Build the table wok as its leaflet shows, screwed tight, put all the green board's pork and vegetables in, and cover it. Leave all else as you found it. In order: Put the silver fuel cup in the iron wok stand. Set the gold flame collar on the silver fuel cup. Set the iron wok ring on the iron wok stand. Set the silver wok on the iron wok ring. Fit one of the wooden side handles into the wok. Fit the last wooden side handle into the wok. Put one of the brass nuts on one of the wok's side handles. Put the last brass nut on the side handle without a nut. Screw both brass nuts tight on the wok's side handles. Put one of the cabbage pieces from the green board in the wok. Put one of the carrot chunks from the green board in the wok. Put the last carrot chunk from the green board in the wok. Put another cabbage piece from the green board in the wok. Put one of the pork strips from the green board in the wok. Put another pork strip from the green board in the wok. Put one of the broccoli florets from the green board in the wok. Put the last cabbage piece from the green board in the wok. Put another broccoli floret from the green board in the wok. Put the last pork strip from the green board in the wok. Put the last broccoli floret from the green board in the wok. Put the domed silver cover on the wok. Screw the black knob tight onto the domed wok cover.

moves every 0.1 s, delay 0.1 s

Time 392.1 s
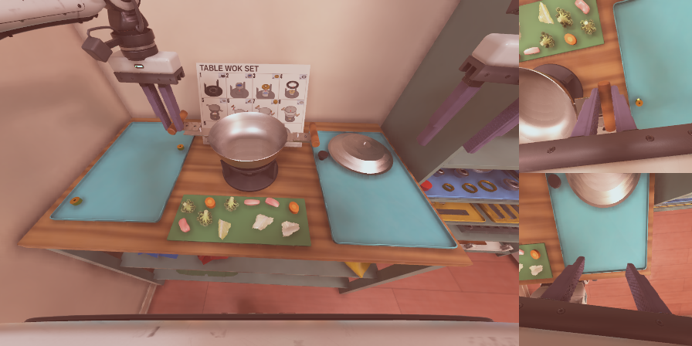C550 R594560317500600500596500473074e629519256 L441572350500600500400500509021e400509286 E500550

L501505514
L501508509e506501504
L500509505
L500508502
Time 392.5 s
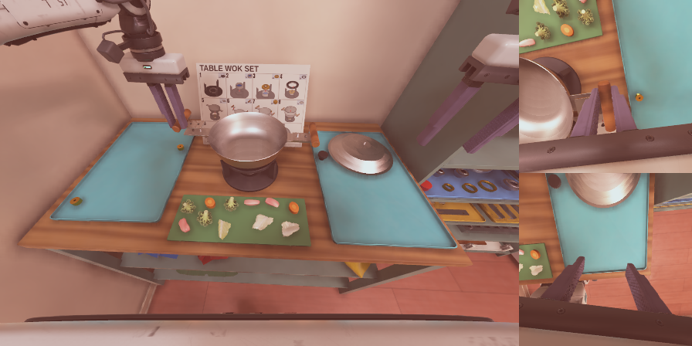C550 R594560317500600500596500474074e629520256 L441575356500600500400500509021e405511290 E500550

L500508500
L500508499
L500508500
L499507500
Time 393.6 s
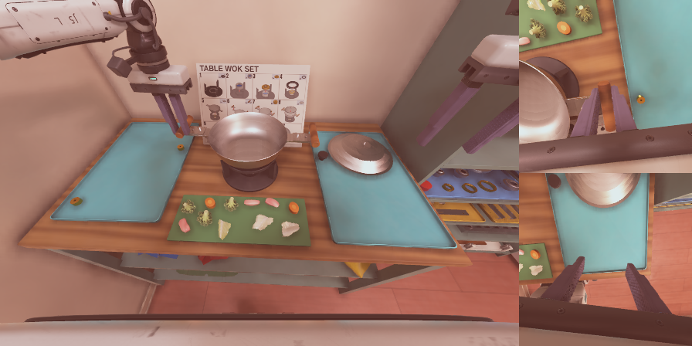C550 R594560317500600500596500473074e629520256 L441581356500600500400500509021e404513290 E500550

hold
hold
hold
L500495500
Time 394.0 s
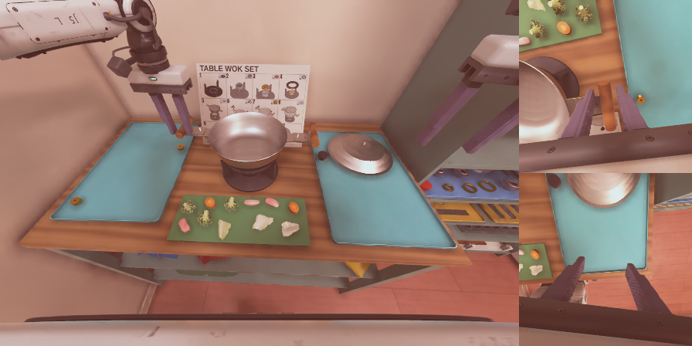C550 R594560317500600500596500473074e629520256 L441581356500600500400500509038e404513290 E500550

L500486500
L493474505502502499500
L481463515505506497500
L466466526508509495500
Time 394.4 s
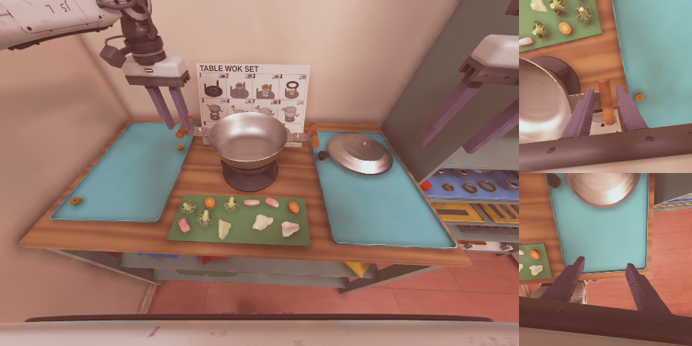C550 R594560317500600500596500473074e629520256 L441577356500600500400500510038e404511290 E500550

L455479535510512495500
L452501538511513495500
L456524536511513496500
L468544528512512497500
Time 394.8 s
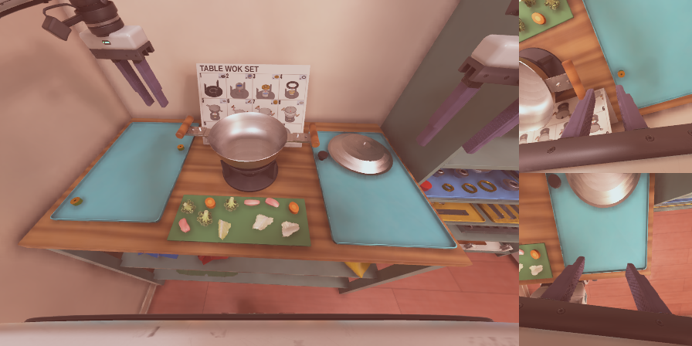C550 R594560317500600500596500474074e629520256 L422566370510599514404505527038e401512288 E500550

L485558517513512497500
L498564509513512497500
L503564506513512497500e475530485
L503554504511509498500
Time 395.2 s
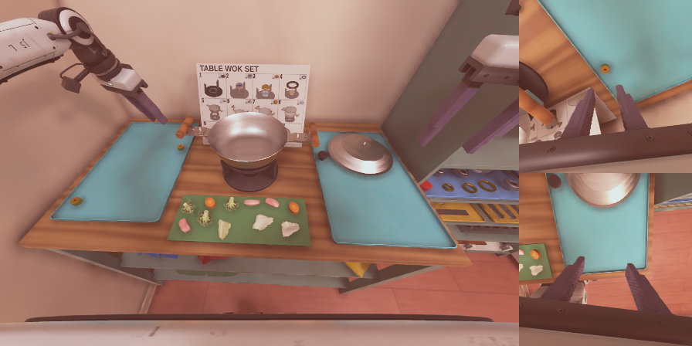C550 R594560317500600500596500474074e629520256 L414588379518594528411504545038e392525285 E500550

L503538501506505499500
L503521500
L502508500
hold
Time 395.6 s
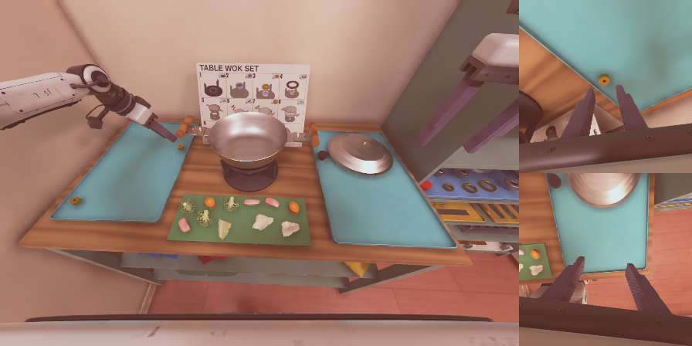C550 R594559317500600500596500473074e629519256 L415605380522591535415500553038e387533282 E500550

hold
L501504501500500500503
L502509502
L504515505
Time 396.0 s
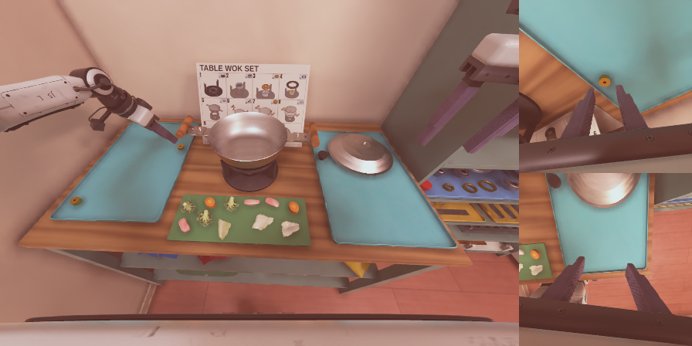C550 R594560317500600500596500473074e629519256 L415607380522591536415500553039e387533283 E500550

L505519508
L506522508
L506522508
L505516506
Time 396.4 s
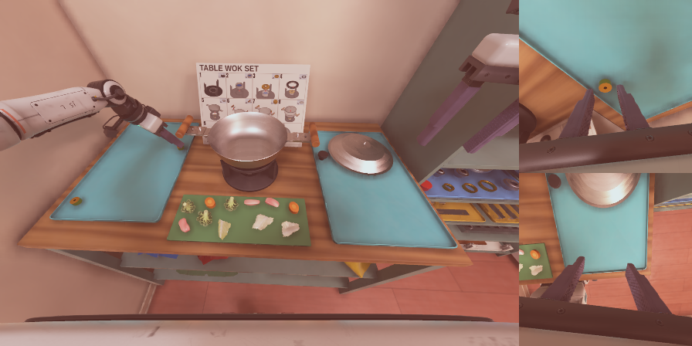C550 R594560317500600500596500474074e629519256 L417615383523591535415500553041e391537286 E500550

L503510504
L501505502
hold
hold
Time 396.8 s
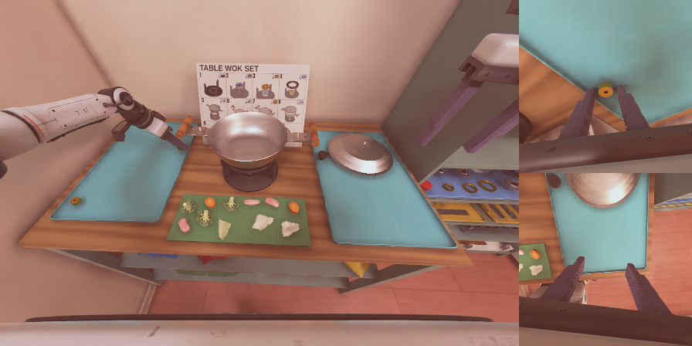C550 R594560317500600500596500474074e629519256 L418619385523591535415500553041e394541288 E500550

hold
L500499500500500500460
hold
hold
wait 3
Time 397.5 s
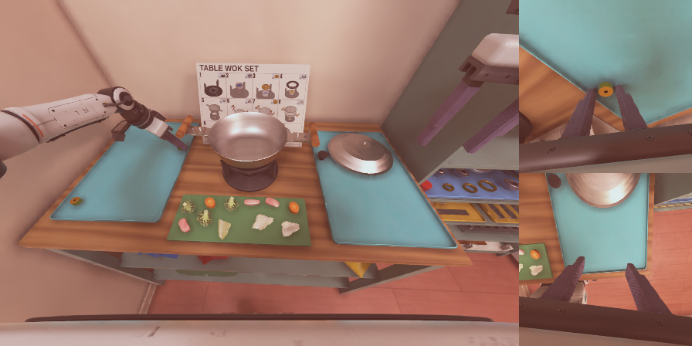C550 R594560317500600500596500473074e629519256 L418619385523591536415500553038e394541288 E500550

hold
hold
L500496500
L500487500
L499471500
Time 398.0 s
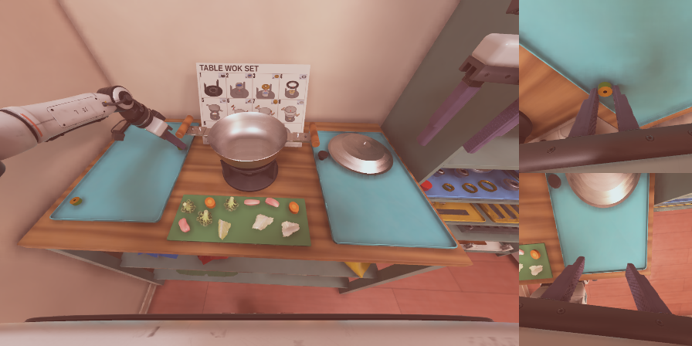C550 R594560317500600500596500473074e629519256 L418618385523591536415500553025e394540288 E500550

L500453500
L500441500
L501437499500500500500
L501435499
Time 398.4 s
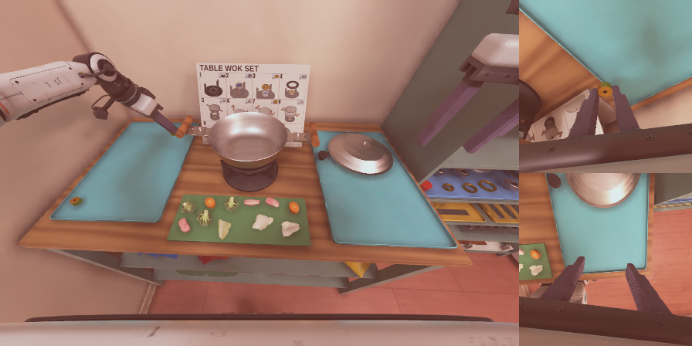C550 R594560317500600500596500473074e629519256 L418597385522591536415500553025e392532286 E500550

L502435499e506469499
L512440496
L527448491
L543464486
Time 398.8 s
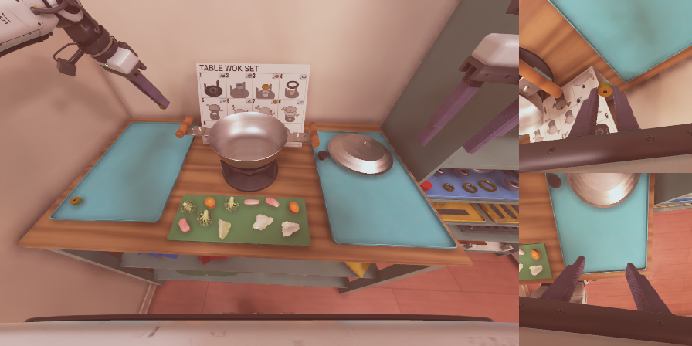C550 R594560317500600500596500473074e629519256 L422570383523590536415500553025e394519285 E500550

L554483482
L560497480
L562502480
L563503479
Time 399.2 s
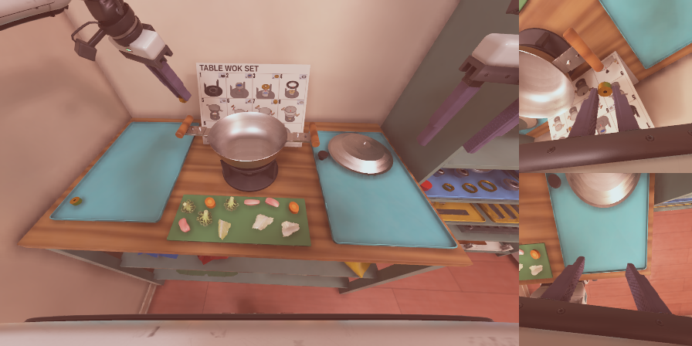C550 R594560317500600500596500473074e629519256 L446563376522591536415499553025e396512285 E500550

L562504479e519489508
L562503479e523488509
L562503479e527489510
L562503479
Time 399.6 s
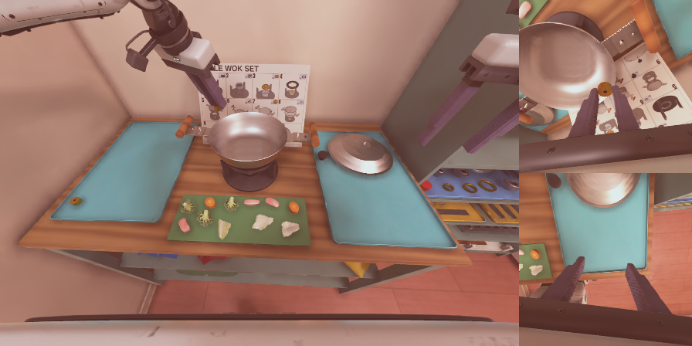C550 R594560317500600500596500474074e629519256 L473565366522591536415500553025e404508288 E500550

L562503480
L562503480
L561503480
L560503480
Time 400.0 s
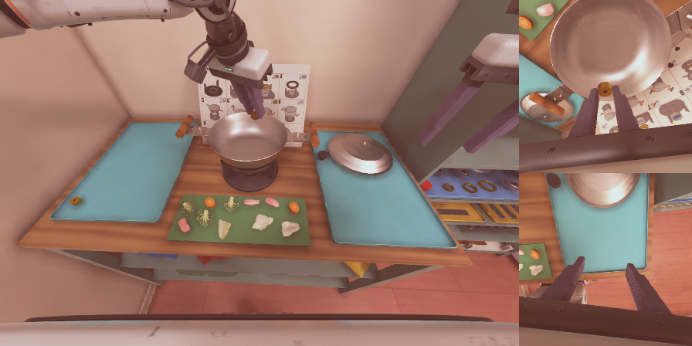C550 R594560317500600500596500473074e629519256 L500566358522591536415500553025e419504293 E500550

L558505480
L547507484
L530509490
L515508495e512500500
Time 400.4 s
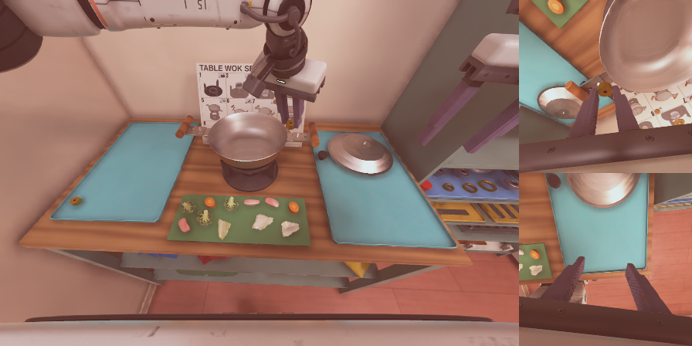C550 R594560317500600500596500473074e629519256 L521568351522591536415499553025e437503295 E500550

hold
hold
hold
hold
L503501505
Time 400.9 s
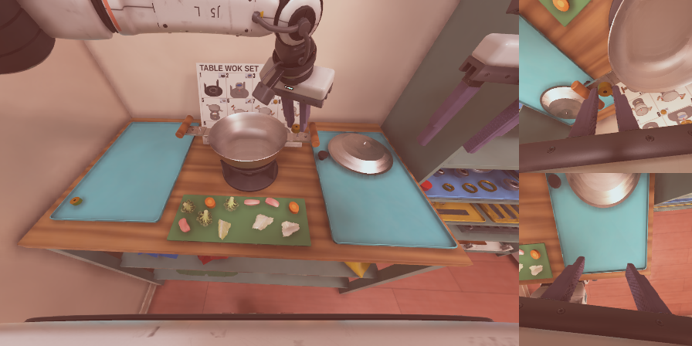C550 R594560317500600500596500474074e629519256 L525570349523590536415500553025e441503295 E500550

L506502510
L508503512
L508504513
L505508508
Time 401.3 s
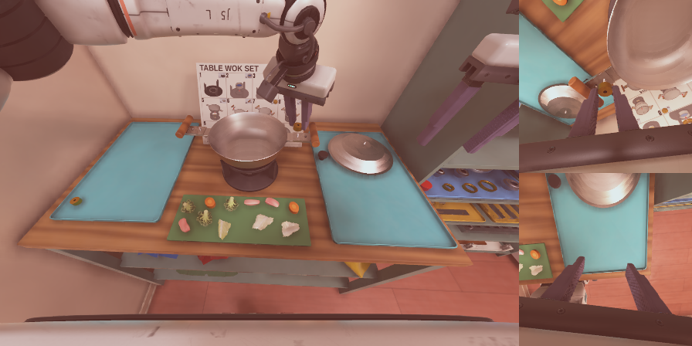C550 R594560317500600500596500473074e629519256 L527571353522591536415500553025e444505296 E500550

L502510504
L500509501
L500507500
L500506500
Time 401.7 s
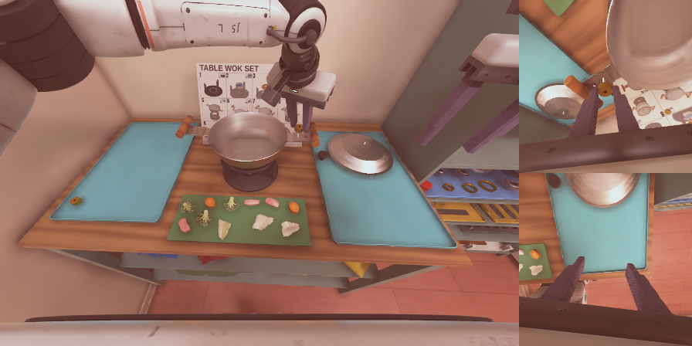C550 R594560317500600500596500473074e629519256 L528575355523591536415500553025e446508297 E500550

L500505500
L500505500
L500504500
L500503500
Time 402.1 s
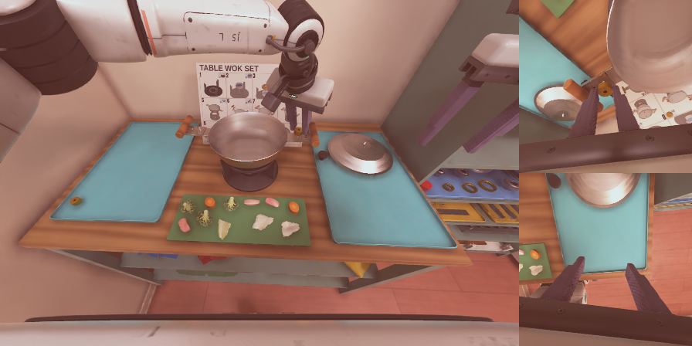C550 R594560317500600500596500473074e629519256 L528577355523590536415500553025e446509297 E500550

hold
hold
L500500500
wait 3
L500500500500500500510
hold
hold
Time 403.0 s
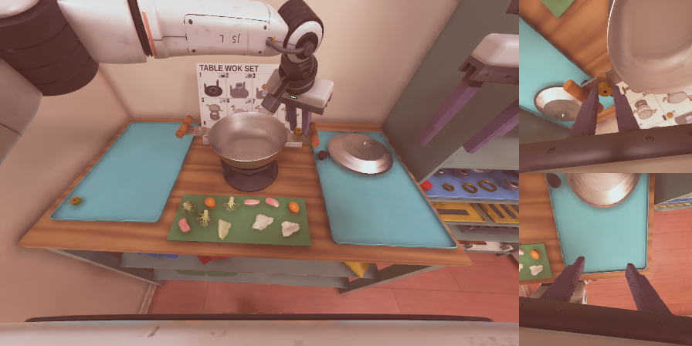C550 R594560317500600500596500473074e629519256 L528577355523590536415500553025e446509297 E500550

hold
L500497500
L499490500
L493480497499501501500
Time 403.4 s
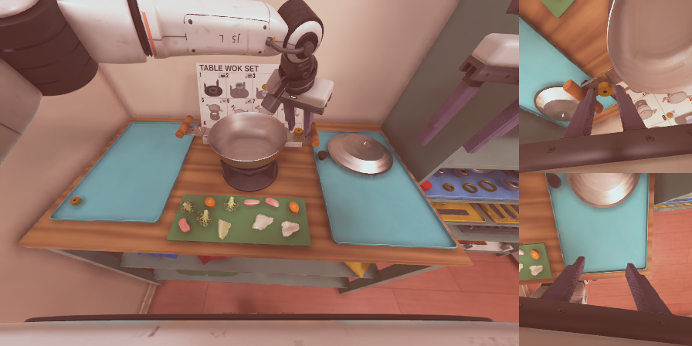C550 R594560317500600500596500473074e629519256 L528577355523590536415500553035e446509297 E500550

L478472492499502502500
L461475486498503503500
L448490481497504504500
L440505478497505504500
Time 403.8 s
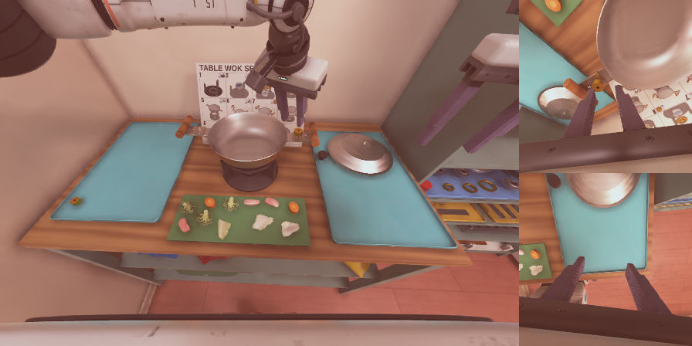C550 R594560317500600500596500474074e629519256 L519567352521591534417499555035e437503295 E500550

L438513477497505504500
L437514477496505505500
L438515477496505505500e449504481
L438515477496505505500e449506477
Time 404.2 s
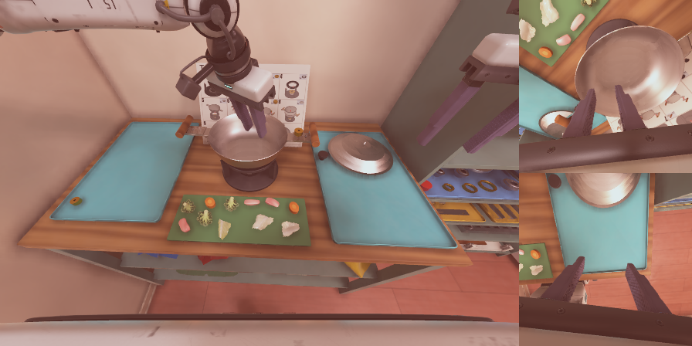C550 R594560317500600500596500474074e629519256 L493570342518594529421496561035e413503290 E500550

L438515476496506505500e451510475
L438515477496506504500e453512471
L438515477496505504500
L438514478496505504500
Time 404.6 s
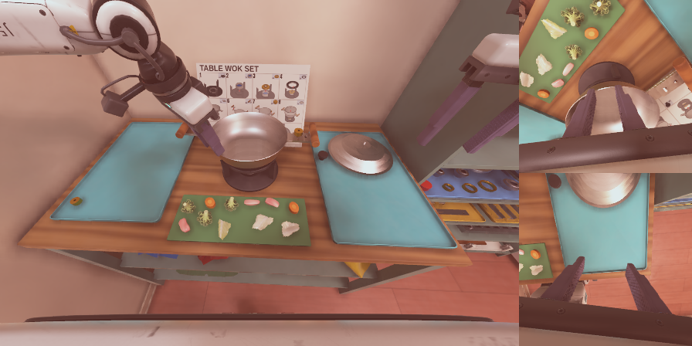C550 R594560317500600500596500474074e629519256 L467577332515596524427495568035e391507279 E500550

L436515480496505505500
L436516483496505505500
L436516488496506504500e473519464
L435516492496506504500e478517466
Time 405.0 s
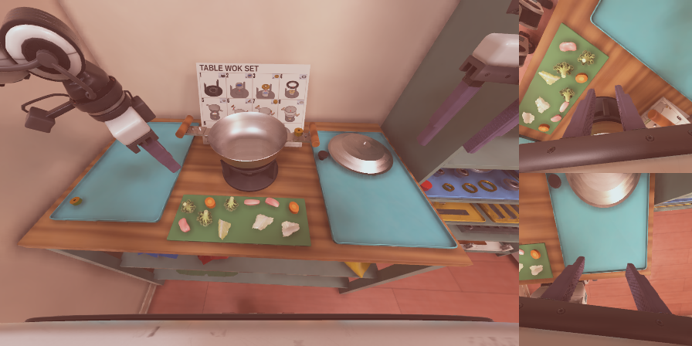C550 R594559317500600500596500474074e629519256 L440582324511598519432494574035e375516263 E500550

L434515495496505504500
L434515497496505504500
L435515498496505504500
L435515498496505504500
